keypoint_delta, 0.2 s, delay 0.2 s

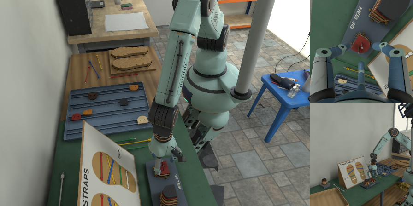R 28 709 427, 0 100 -3, -98 -1 -22, 62, tips 0 -39 147, 34 20 147, -34 20 146. Base. Camera 797, 0 69 73, 100 0 0

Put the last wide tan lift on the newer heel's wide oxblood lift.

R489478538485500506515500497t500507500i493496500m506497500 B500500500
